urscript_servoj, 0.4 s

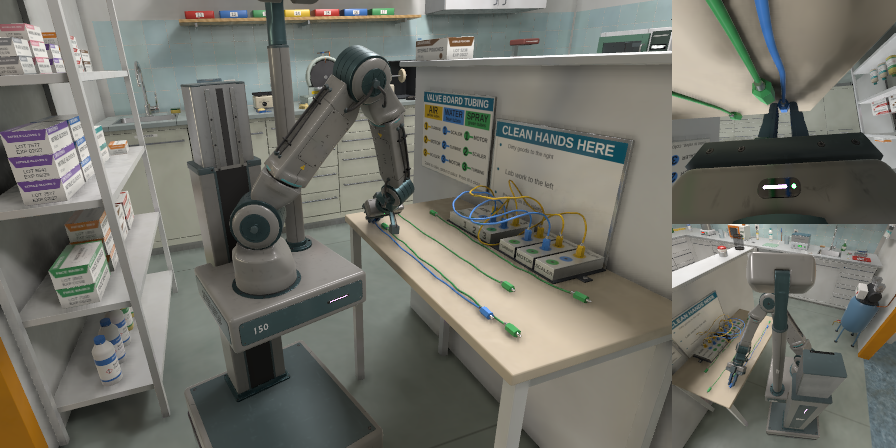R joints -59 35 32 128 73 34 32, -79 430 724, -74 20 -64, -25 -97 -1, 16. Torso joints 320. Base. Camera 884 -295 1193, -79 48 -37, 53 84 -5
servoj([-1.0295, 0.6040, 0.5512, 2.2411, 1.2670, 0.5930, 0.5557])
rq_move(219)
set_torso([0.320])
set_base([0.000, 0.000, 0.0000])

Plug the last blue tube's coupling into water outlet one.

servoj([-1.0730, 0.5470, 0.5169, 2.2195, 1.1610, 0.6150, 0.6804])
rq_move(255)
set_base([0.000, 0.000, -0.0003])
